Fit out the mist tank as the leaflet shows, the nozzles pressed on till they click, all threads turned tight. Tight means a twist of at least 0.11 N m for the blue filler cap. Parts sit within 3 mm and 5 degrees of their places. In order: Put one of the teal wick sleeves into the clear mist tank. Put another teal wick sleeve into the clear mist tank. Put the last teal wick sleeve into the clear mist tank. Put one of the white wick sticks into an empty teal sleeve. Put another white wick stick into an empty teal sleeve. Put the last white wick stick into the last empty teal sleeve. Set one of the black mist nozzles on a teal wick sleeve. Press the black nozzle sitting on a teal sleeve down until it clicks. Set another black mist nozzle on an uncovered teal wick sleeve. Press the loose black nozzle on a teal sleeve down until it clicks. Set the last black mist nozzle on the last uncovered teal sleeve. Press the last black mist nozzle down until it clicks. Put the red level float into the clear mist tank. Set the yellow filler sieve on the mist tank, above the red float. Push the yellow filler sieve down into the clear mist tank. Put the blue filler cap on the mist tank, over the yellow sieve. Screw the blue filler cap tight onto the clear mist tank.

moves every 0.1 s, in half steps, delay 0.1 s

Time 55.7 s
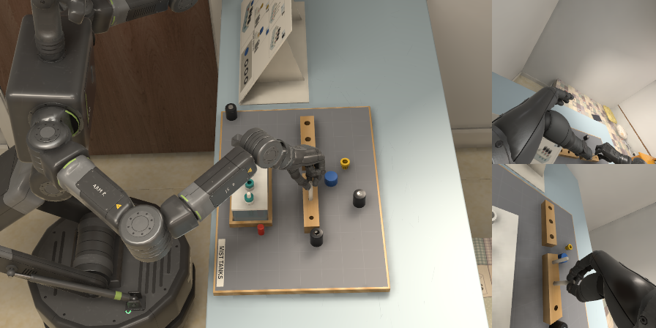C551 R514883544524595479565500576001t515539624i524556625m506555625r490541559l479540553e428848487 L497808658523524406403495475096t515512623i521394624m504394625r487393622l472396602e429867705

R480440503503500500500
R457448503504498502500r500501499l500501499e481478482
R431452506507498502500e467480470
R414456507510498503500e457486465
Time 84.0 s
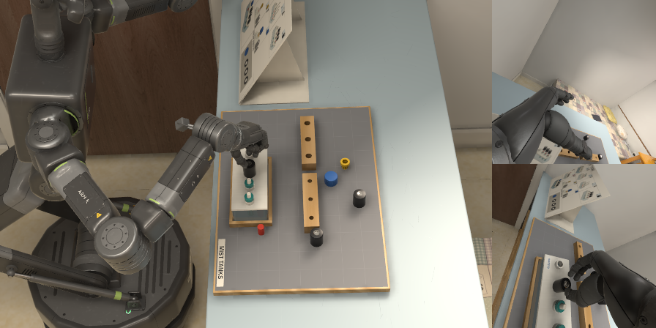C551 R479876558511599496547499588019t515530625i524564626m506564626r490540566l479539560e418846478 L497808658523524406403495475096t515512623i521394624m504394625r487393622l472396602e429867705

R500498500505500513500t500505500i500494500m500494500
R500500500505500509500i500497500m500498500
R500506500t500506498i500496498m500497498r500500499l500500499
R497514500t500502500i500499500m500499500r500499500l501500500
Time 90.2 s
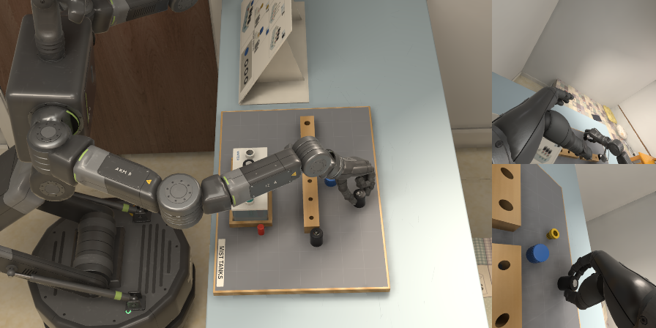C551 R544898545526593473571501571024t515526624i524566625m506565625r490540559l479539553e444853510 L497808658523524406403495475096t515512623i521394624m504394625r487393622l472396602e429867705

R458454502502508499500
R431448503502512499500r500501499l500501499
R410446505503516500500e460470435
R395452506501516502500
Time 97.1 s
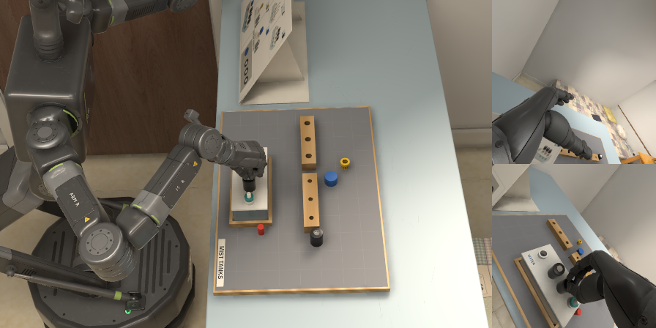C551 R479879548501600500590499544000t515540623i524555625m506551623r490540559l479540554e411845474 L496808658523524406403495475096t515512623i521394624m504394625r487393622l472396602e429867705

R518476484493500498500t500498500i500503500m500505501r500500501l500500501e504482502
R537478469487502493500t500485502i501514501m501515502e515490509
R556496454481502492500t500477502i502518501m500520502r500500505l500499505e517500509
R572508443480502490500t500479502i500518501m500518501e519502511
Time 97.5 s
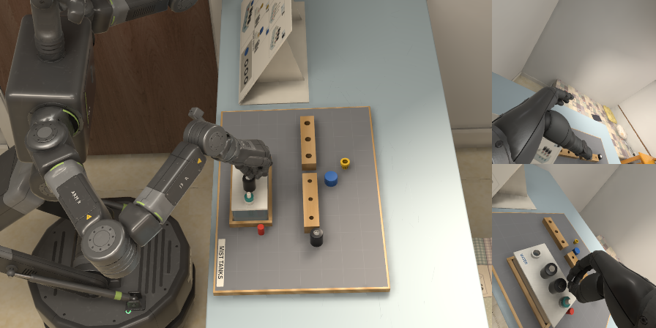C551 R483876544502600496590500544002t515540623i523557625m506557624r490540559l479540553e413843475 L496808658523524406403495475096t515512623i521394624m504394625r487393622l472396602e429867705

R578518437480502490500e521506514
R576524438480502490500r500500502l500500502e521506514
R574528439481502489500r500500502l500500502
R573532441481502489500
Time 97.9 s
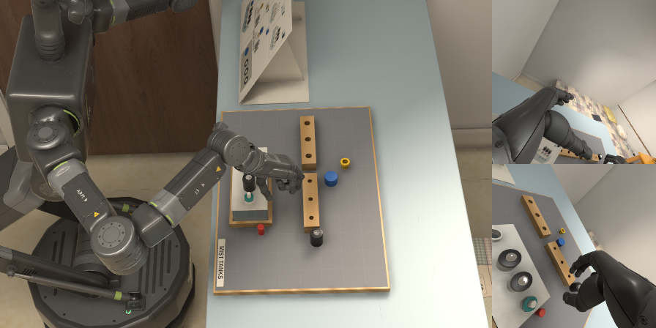C551 R499879532508598482590501543040t515520625i524575626m506575625r490540563l479539557e417844477 L497808658523524406403495475096t515512623i521394624m504394625r487393622l472396602e429867705

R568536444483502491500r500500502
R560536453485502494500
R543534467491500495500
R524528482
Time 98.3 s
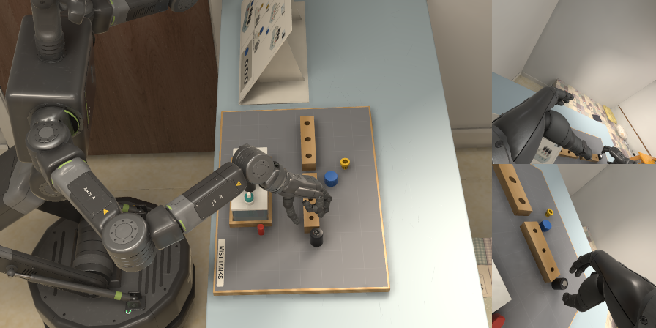C551 R514886520513595470591501541041t515519625i523575626m506575625r491540566l478539559e421846481 L497808658523524406403495475096t515512623i521394624m504394625r487393622l472396602e429867705

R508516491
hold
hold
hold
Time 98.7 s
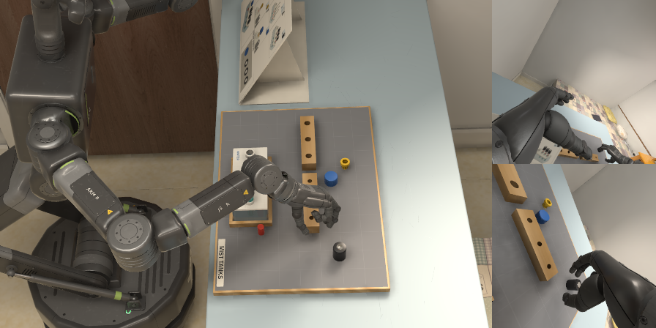C551 R517890518514594469591500542041t515519625i523575626m506575625r491540566l478539559e422848481 L497807658523524406403495475096t515512623i521394624m504394625r487393622l472396602e429867705

R505490496500496500500
R511482489500492500500
R524480479499486498500
R535486467499480498500
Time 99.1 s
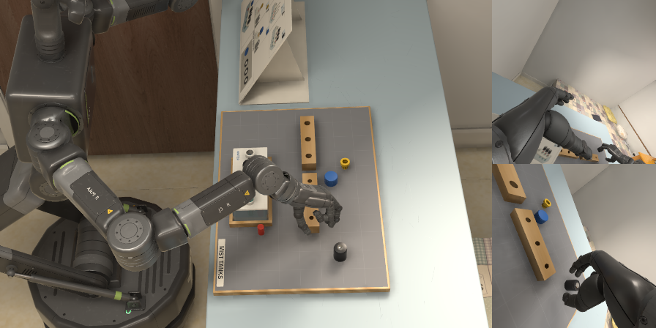C551 R519889516515594469590500544041t515519625i523575626m506575625r491540566l478539559e422847482 L497808658523524406403495475096t515512623i521394624m504394625r487393622l472396602e429867705

R542496462499478498500
R540504461499478498500
R531512471499484498500
R518514481
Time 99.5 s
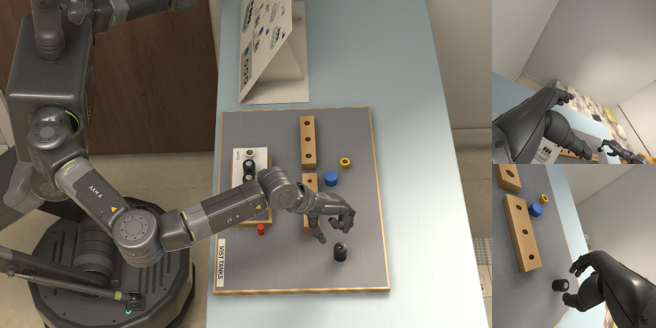C551 R527888510520594471582500557041t515519625i523575626m506575625r491540566l478539559e425848484 L497808658523524406403495475096t515512623i521394624m504394625r487393622l472396602e429867705

R506510495499498498500
R499502498
R497498500
hold
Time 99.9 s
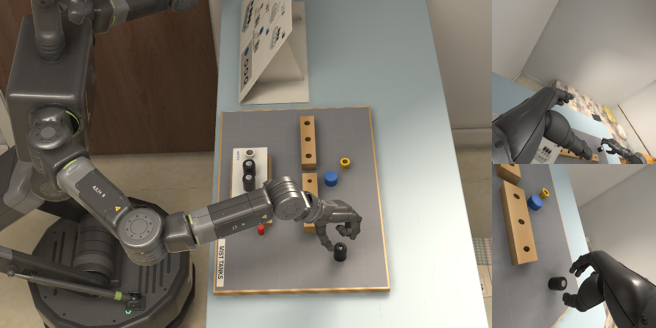C551 R530890507522593471580500560041t515519625i523575626m506575625r491540566l478539559e426849485 L497808658523524406403495475096t515512623i521394624m504394625r487393622l472396602e429867705

R498498501
R498504501
R498516501e501500502
R498524501
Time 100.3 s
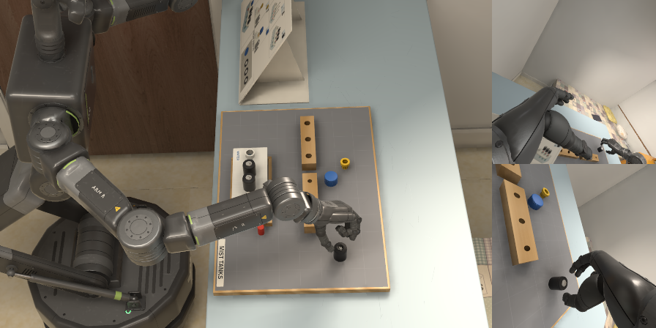C551 R530891507522593471580500560041t515519625i523575626m506575625r491540566l478539559e426849485 L497808658523524406403495475096t515512623i521394624m504394625r487393622l472396602e429867705

R497524500
R497524500
R498522501
R498518501
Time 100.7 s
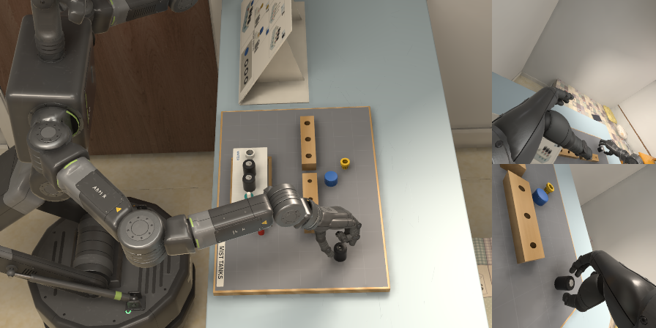C551 R530897507522593471580500560041t515519625i523575626m506575625r491540566l478539559e426851485 L497808658523524406403495475096t515512623i521394624m504394625r487393622l472396602e429867705

hold
hold
hold
Rt500506500i500495500m500495500
hold
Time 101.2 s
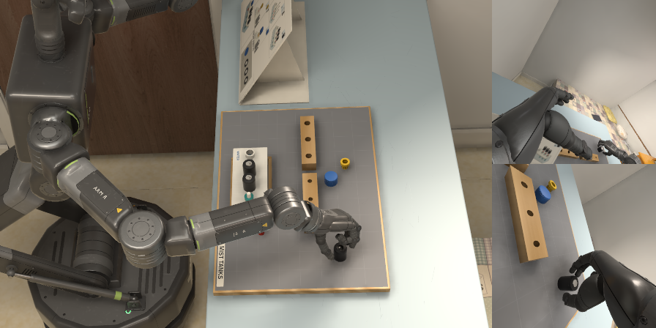C551 R530899507522593471580500560041t515519625i523575626m506575625r491540566l478539559e426852486 L497808658523524406403495475096t515512623i521394624m504394625r487393622l472396602e429867705

Rt500506500i500494500m500495500
Rt500505500i500494500m500495500
Rt500505500i500494500m500495500
Rt500502500i500497500m500495500
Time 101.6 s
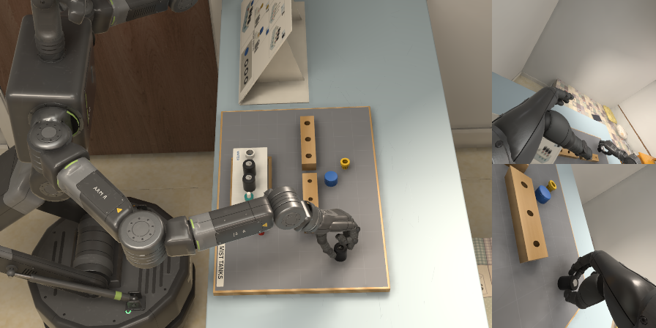C551 R530899507522593471580500560027t515526625i524568626m506568625r491540566l478539559e426852486 L497808658523524406403495475096t515512623i521394624m504394625r487393622l472396602e429867705

Rt500500499i500500499m500495500
Rt500506498i500497499m500499499
Rt501512497i499495499m500498499r500501498l501500498
Rr500500497
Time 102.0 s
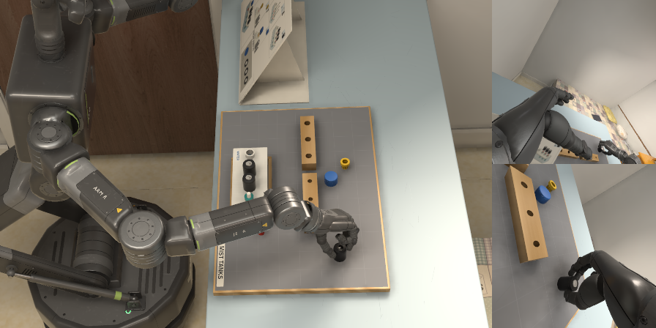C551 R530899507522593471580500560026t515526624i524567625m506566625r491540566l478539559e426852486 L497808658523524406403495475096t515512623i521394624m504394625r487393622l472396602e429867705

Rt501510498i499494499m500497499l501500497
Rr500500497
Rm500496498r500500497l500500498
Rl500500498
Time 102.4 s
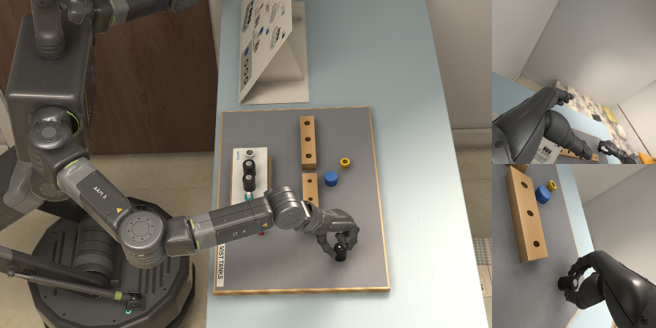C551 R530899507522593471580500560025t515527624i524567626m506566625r491540562l479539556e426852486 L497808658523524406403495475096t515512623i521394624m504394625r487393622l472396602e429867705

Rt501510498r499500497l500501498
R498496501l500501498
R498486501i499493498r500500497l500501498
R494474502t501511498r500501498l500501498
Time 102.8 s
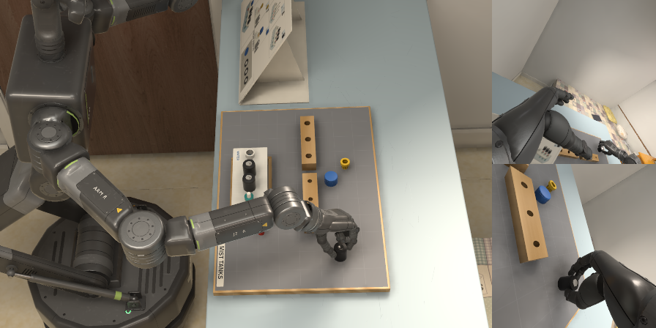C551 R530899507522593471580500560024t515527624i524567626m506566625r490540559l479540553e426852486 L497808658523524406403495475096t515512623i521394624m504394625r487393622l472396602e429867705

R477460513500502500500r500501498l500501498
R458452525500506500500
R438448538500508500500t501512497r500501499l500501499
R423448545503510500500t501513497i499493498m500496499
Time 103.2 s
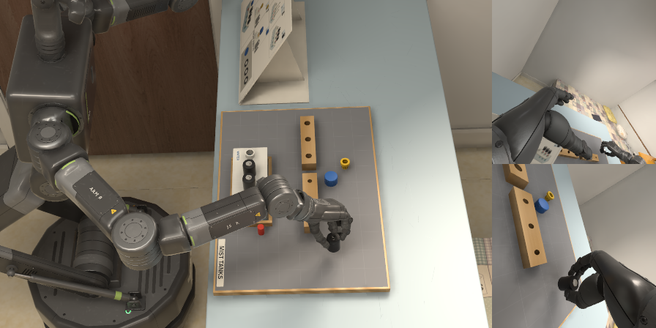C551 R525891510521593471582500558024t515527625i524566626m506566625r490541557l478541551e424849483 L497808658523524406403495475096t515512623i521394624m504394625r487393622l472396602e429867705

R415450551503510500500r500501499
R414452552503510500500r499501499e467478477
R413456555501508502500
R413460555501508502500
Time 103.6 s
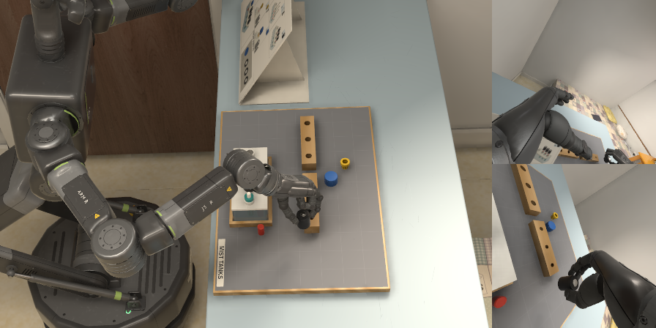C551 R507881520520594471586498552024t515527625i524567626m506566625r490542556l478542551e416845477 L497808658523524406403495475096t515512623i521394624m504394625r487393622l472396602e429867705

R411462555502508503500
R412464553502510503500
R417470550501508502500
R423478548501508502500
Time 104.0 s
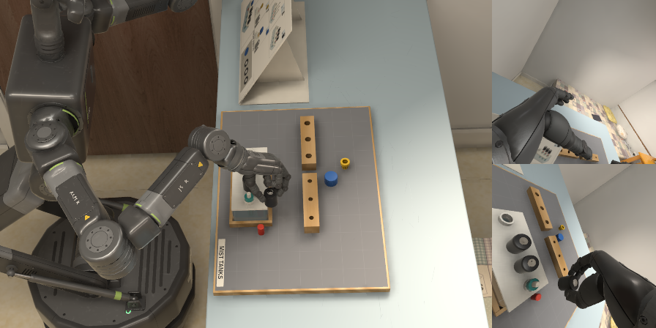C551 R489874531517594471589498546024t515527625i524567626m506566625r489542556l478542551e411843474 L497808658523524406403495475096t515512623i521394624m504394625r487393622l472396602e429867705

R441492536
R463504524501502502500e500494500
R481506512
hold
